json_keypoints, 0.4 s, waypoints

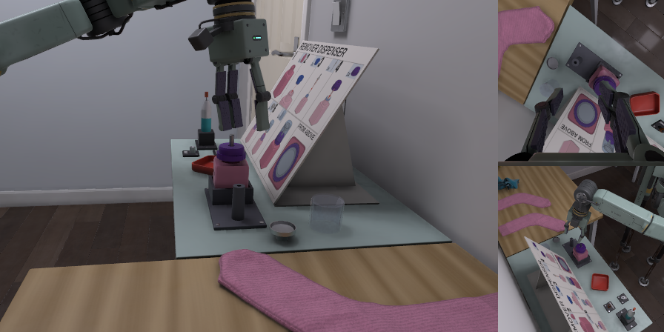R 637 -282 158, 7 -15 -99, -11 98 -16, 61. Camera 233 -787 293, 60 73 -31, 78 -62 4
{"arm": {"points": [628.8, -263.3, 276.1, 641.5, -321.2, 164.2, 632.7, -241.9, 151.4]}}

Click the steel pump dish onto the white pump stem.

{"arm": {"points": [617.0, -289.9, 265.1, 656.9, -352.0, 162.2, 605.9, -293.8, 139.1]}}
